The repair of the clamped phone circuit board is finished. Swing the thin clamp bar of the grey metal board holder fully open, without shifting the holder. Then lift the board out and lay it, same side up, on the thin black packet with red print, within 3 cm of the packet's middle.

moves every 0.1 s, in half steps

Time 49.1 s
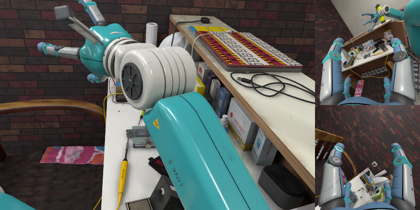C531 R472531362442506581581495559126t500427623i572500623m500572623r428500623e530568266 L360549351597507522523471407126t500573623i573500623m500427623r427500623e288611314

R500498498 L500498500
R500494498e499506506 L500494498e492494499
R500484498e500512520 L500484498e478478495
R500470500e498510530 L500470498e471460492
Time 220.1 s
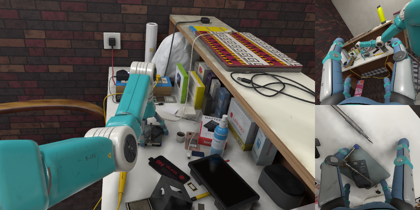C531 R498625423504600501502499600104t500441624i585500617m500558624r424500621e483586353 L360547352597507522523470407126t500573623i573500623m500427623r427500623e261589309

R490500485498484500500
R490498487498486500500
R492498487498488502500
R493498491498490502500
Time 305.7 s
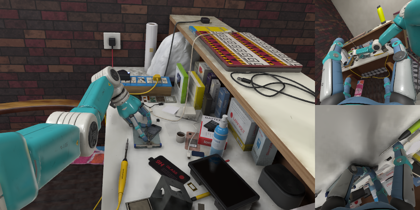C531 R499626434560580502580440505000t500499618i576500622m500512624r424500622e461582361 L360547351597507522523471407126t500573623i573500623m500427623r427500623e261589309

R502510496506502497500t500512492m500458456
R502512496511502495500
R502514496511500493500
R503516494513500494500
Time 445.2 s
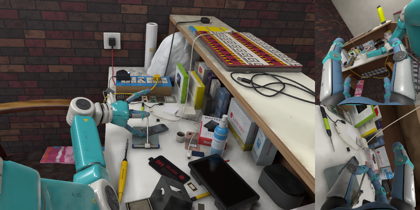C531 R500609426586525545551469420000t500494621i575500622m500505622r429500624e476609335 L360547351597507522523470407126t500573623i573500623m500427623r427500623e261590309

hold
hold
R500502498502502500500
hold
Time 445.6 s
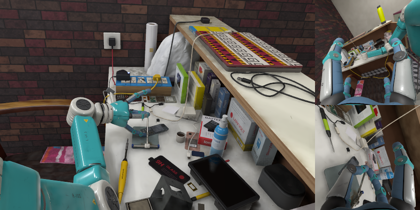C531 R500609426586525545551470419000t500494621i575500622m500505622r429500624e476609335 L360547351597507522523470407126t500573623i573500623m500427623r427500623e261590309

hold
hold
R498500498e483510494
Re463518491
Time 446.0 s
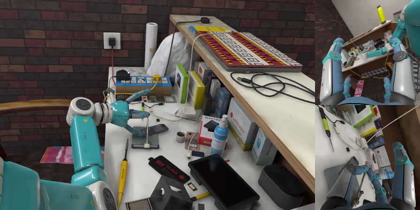C531 R500609426586525544550470419000t500494621i575500622m500505622r429500624e474610335 L360547352597507522523470407126t500573623i573500623m500427623r427500623e261590309

Re453518490
Re453516492
hold
Re484506496
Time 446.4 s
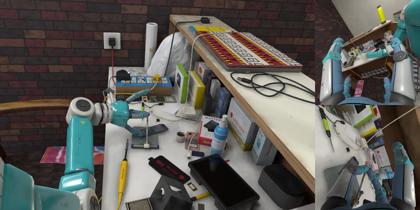C531 R500609426586525544550470419000t500494620i575500622m500505622r429500624e466613333 L360547352597507522523470407126t500573623i573500623m500427623r427500623e261590309

hold
hold
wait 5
R500498496504500500500
R500496496506500501500
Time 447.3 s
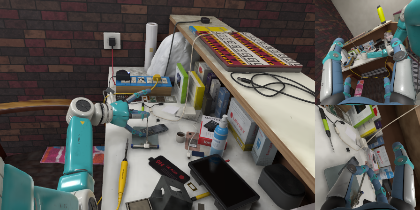C531 R500609426586525545551471419000t500494621i575500622m500505622r429500624e465613333 L360547352597507522523470407126t500573623i573500623m500427623r427500623e261590309

R499494494508500501500
R499492492508500501500
R499492492508500499500
R499492494508500499500
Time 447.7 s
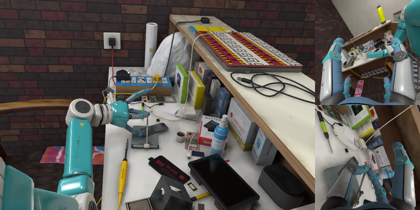C531 R500608425586522546551475418000t500494620i575500622m500505622r427500623e466614331 L360547352597507522523470407126t500573623i573500623m500427623r427500623e261590309

R501492494508500501500
R501492494510500501500
R499492492510502501500
R499492494508502499500
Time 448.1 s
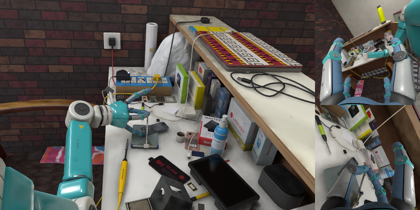C531 R500607424586520547551480416000t500494620i575500622m500505622r427500623e466615330 L360547352597507522523470407126t500573623i573500623m500427623r427500623e261590309

R500494496
R500496498502500500500
hold
hold
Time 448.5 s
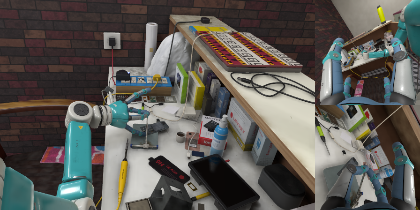C531 R500607424586519547550481416000t500494620i575500622m500505622r426500623e466615329 L360547352597507522523470407126t500573623i573500623m500427623r427500623e261589309

R500498498504500500500
R500498498508500501500
R500498498510500501500t500523481m500467467
R500498500510502501500
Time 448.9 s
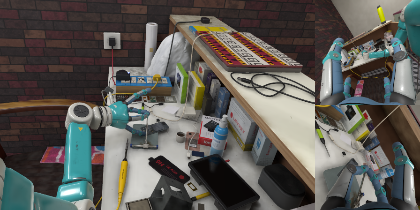C531 R500607424586517548550486415000t500494621i575500622m500505622r426500623e466615329 L360547352597507522523470407126t500573623i573500623m500427623r427500623e261590309

R500498500510502501500
R500500500510502501500
R500500498510500501500
R500498498510500501500
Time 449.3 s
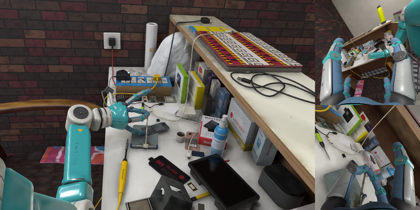C531 R500607424586514548550492414000t500495620i575500622m500505622r426500623e466616329 L360547352597507522523470407126t500573623i573500623m500427623r427500623e261590309

R500498498
hold
hold
hold
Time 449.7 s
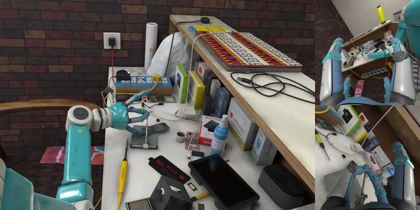C531 R500607424586514548550494413000t500495620i575500622m500505622r426500623e466616328 L360547352597507522523470407126t500573623i573500623m500427623r427500623e261590309

hold
R500498500498500500500
R500500500492498499500
R500500502490496499500
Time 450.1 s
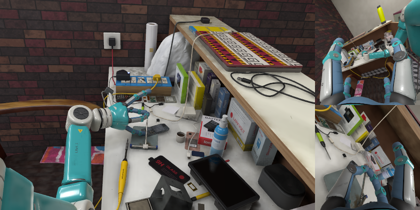C531 R500607424586515549550490414000t500495620i575500622m500505622r426500623e466616328 L360547352597507522523470407126t500573623i573500623m500427623r427500623e261590309

R500498502490496499500
R500498502490496499500
R500500502490496501500
R500500502490498501500
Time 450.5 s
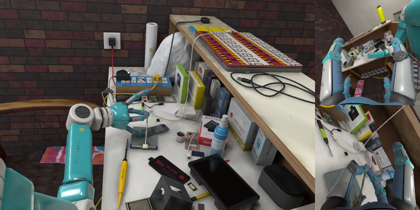C531 R500608425585519550553483417000t500495620i575500622m500505622r427500623e466615329 L360547352597507522523470407126t500573623i573500623m500427623r427500623e261590309

R500500500490498499500t500518487i499500500m500473476r499500499
R500500500490498499500t500515489m500476480
R500500500490498499500r498500499
R500500502492498501500
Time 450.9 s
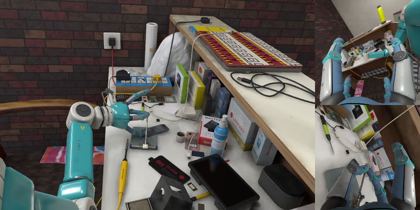C531 R500609426584522550554476419000t500495620i574500622m500505622r428500623e466615330 L360547352597507522523470407126t500573623i573500623m500427623r427500623e261590309

R500500502492498501500
R500502502490498499500t500517487i501500500m500474478
R500502500490498499500t500516489m500476480
R500500500490498499500r495500498
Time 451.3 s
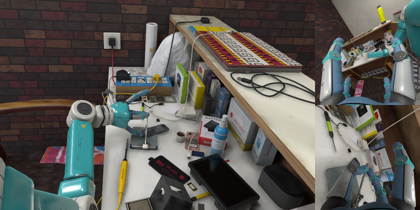C531 R500610426583525549555470422000t500495620i575500622m500505622r431500624e466614330 L360547352597507522523470407126t500573623i573500623m500427623r427500623e261590309

R500500500490498499500t500518486m500473476
R500500500490500499500t500517487i499500500m500474478r495500498
R500500502490500499500t500516489m500476480
R500500502490498499500r494500498
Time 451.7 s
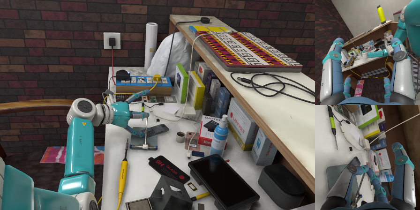C531 R500610427583528548555464425000t500495620i574500622m500505622r432500625e466614332 L360547352597507522523470407126t500573623i573500623m500427623r427500623e261590309

R500500502490498497500i501500500
R500500502490500497500
R500500502490500499500
R500500500490500499500e507494507
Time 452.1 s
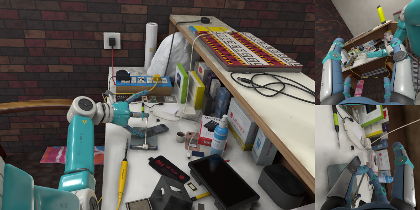C531 R500611427583531546555457428000t500495621i576500622m500505622r433500625e466613333 L360547352597507522523470407126t500573623i573500623m500427623r427500623e261590309

R500500500490500497500
R500500502490500499500
R500500502490500499500
hold
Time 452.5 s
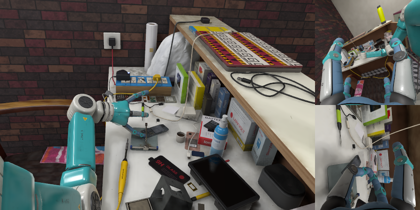C531 R500611428584532544554451432000t500500618i576500622m500504621r431500625e466611335 L360547352597507522523470407126t500573623i573500623m500427623r427500623e261589309

Rt500513490m500473476
Rt500515488m500470471
Rt500517486m500467467
hold
Rm500466466
Rt500515488m500467468r496500499
Rt500504495i507500496m500479482r488500494
Rt500487503i514500492m500503497r479500489
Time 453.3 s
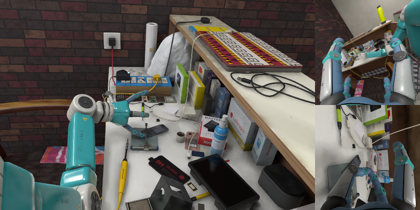C531 R500611428584532544554451432000t500499617i578500621m500505622r431500624e466611335 L360547352597507522523470407126t500573623i573500623m500427623r427500623e261590309

Rt500477505i516500490m500517502
Rt500478505m500519503r477500487
Rt500486503i510500493m500516503r472500482
Rt500495501r470500480
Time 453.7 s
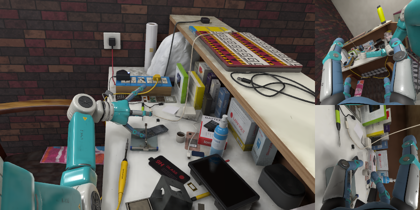C531 R500610428584531544554451431031t500477622i593500611m500522624r426500622e466611335 L360547351597507522523470407126t500573623i573500623m500427623r427500623e261590309

Rm500502500r469500478
Rt500501500r470500476
Rt500501500r470500474
Rr471500473
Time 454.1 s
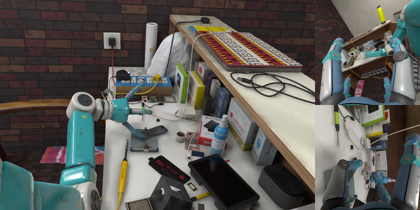C531 R499609428584531544554451432032t500477623i596500609m500523624r419500619e466611336 L360547351597507522523471407126t500573623i573500623m500427623r427500623e261590309

Rt500501501m500499500r471500472
Rr471500472
Rr471500470
Rr470500468
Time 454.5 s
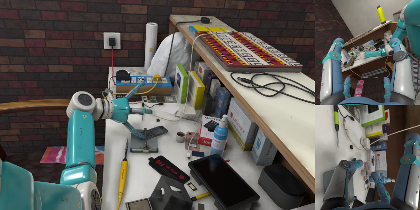C531 R499609428584531544554450432030t500478624i596500609m500522623r415500617e466611336 L360547351597507522523471407126t500573623i573500623m500427623r427500623e261590309

hold
Rr470500467
Rr471500466
Rr470500465
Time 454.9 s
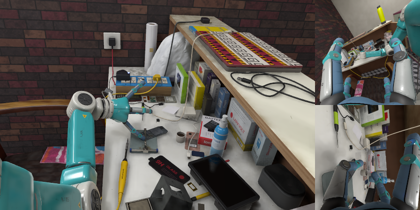C531 R500608428584531544554450432030t500478624i596500609m500522623r413500616e467610336 L360547351597507522523471407126t500573623i573500623m500427623r427500623e261590309

Rr470500464
Rr470500462
Rr470500463
Rr470500462
hold
Rr470500461
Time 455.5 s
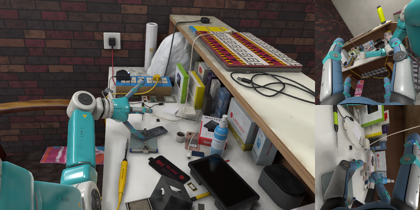C531 R500608429584531544554450432030t500478624i596500609m500522623r412500615e467610336 L360547351597507522523471407126t500573623i573500623m500427623r427500623e261590309

hold
Rr470500460
hold
R500524496501502504500
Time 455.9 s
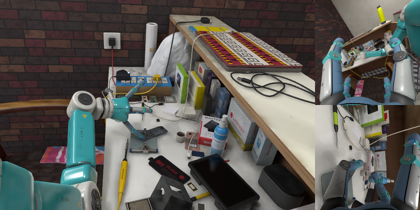C531 R500608429584531544554450432030t500478624i596500609m500522623r412500614e467610336 L360547351597507522523471407126t500573623i573500623m500427623r427500623e261590309

R500524500
R500526502r470500460
R500526502503500504500r471500460
R498526504
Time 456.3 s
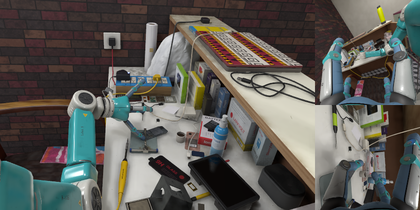C531 R500608430584530545554449433030t500478624i596500609m500522623r408500612e467610337 L360547351597507522523471407126t500573623i573500623m500427623r427500623e261590309

R498528504r473500461
R497528506507502507500r474500461
R497530506r475500462
R497532506509500507500
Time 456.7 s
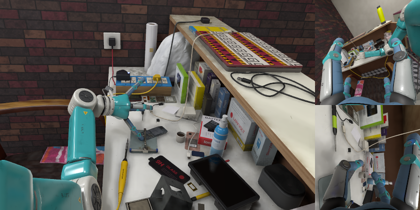C531 R500607431584530545554448434030t500478624i596500609m500522623r400500604e467609338 L360547351597507522523471407126t500573623i573500623m500427623r427500623e261590309

R497534506509500505500r479500464
Rr482500468
Rr483500470
Rr484500471
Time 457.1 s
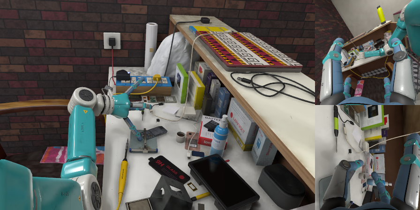C531 R499607432584531545555448435030t500478624i596500609m500522623r397500601e466608339 L360547351597507522523471407126t500573623i573500623m500427623r427500623e261590309

Rr485500475
Rr486500476
Rr487500478
Rr487500479
Rr487500478
Rr488500480
Rr488500481
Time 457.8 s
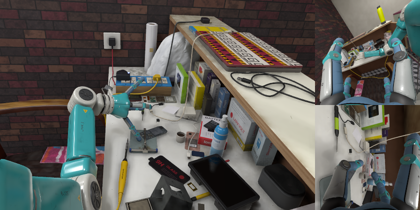C531 R499607432583532545555448435030t500478624i596500609m500522623r396500600e466608339 L360547351597507522523471407126t500573623i573500623m500427623r427500623e261590309

R504534499r489500483
R506532499r490500484
R508530501r490500486
R510528501512500499500r491500487
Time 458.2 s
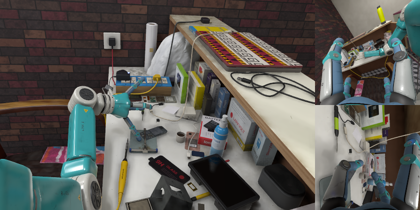C531 R499607432583532545555448435030t500478624i596500609m500522623r396500600e466608339 L360547351597507522523471407126t500573623i573500623m500427623r427500623e261590309

R512528501r492500489
R516524504r493500490
R516522504512500498500r494500492
R518520504r495500494
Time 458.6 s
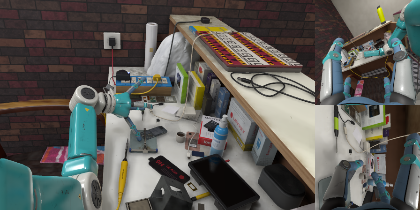C531 R500607433583533545556448435030t500478624i596500609m500522623r395500598e466607340 L360547351597507522523471407126t500573623i573500623m500427623r427500623e261590309

R518520502r497500496
R516518502r498500497
R514520502513498494500r499500499
Rr500500501
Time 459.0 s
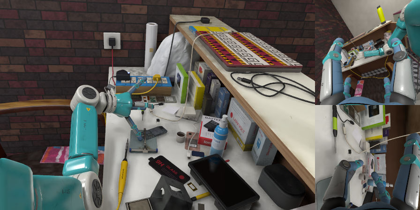C531 R501607433583533545556448435030t500478624i596500609m500522623r395500598e467607340 L360547351597507522523471407126t500573623i573500623m500427623r427500623e261589309

Rr501500502
Rr502500503
R516520502r503500503
R520520500511498495500r504500504
R520520500r506500507
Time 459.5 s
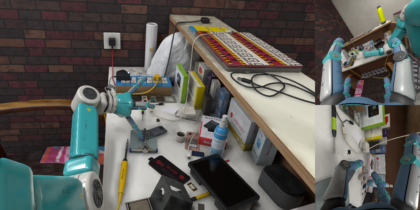C531 R502607433583532545555448435030t500478624i596500609m500522623r396500600e467607340 L360547351597507522523471407126t500573623i573500623m500427623r427500623e261589309

R520518500509498495500r508500508
R522518501r509500509
R522516499509498493500r509500509
R524516499r510500508
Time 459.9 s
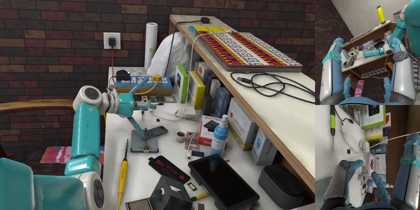C531 R503607433583533545555448435030t500478624i596500609m500522623r399500604e468607340 L360547351597507522523471407126t500573623i573500623m500427623r427500623e261589309

R526516501r509500508
Rr509500507
R520514502r509500506
Rr509500506
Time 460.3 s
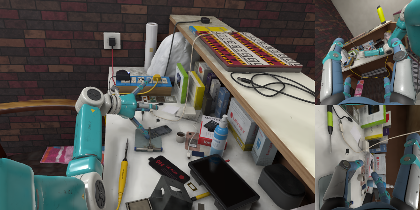C531 R505608433584532545555448435030t500478624i596500609m500522623r405500609e469607340 L360547351597507522523471407126t500573623i573500623m500427623r427500623e261589309

Rr508500505
Rr505500502
R506510501r501500501
R502510502506498497500
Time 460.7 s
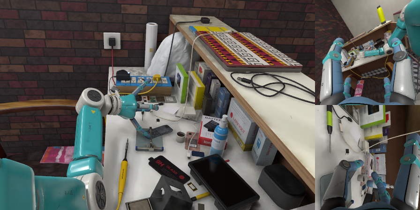C531 R505608433584531545555448435030t500478624i596500609m500522623r408500611e469608339 L360547351597507522523471407126t500573623i573500623m500427623r427500623e261589309

R496508503
R491508505506498501500
R489508505r499500500
R490506503506500503500
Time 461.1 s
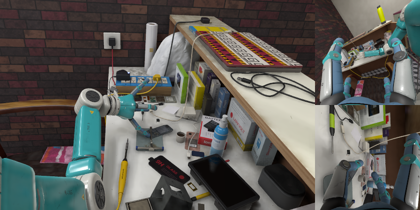C531 R503609434584531545555447435030t500478624i596500609m500522623r411500613e468608339 L360547351597507522523471407126t500573623i573500623m500427623r427500623e261589309

R488506502r496500497
R488506502503502504500r493500495
R486504502r492500494
R486504500r490500493
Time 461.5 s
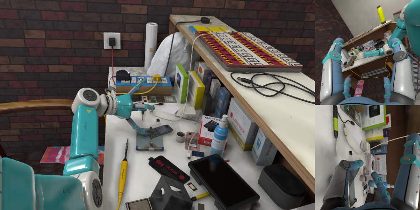C531 R501609434583532545555448434030t500478624i596500609m500522623r413500615e466607340 L360547351597507522523471407126t500573623i573500623m500427623r427500623e261589309

Rr489500492
Rr488500491
Rr490500492
Rr489500491
R498504498t500505500m500495500r488500490
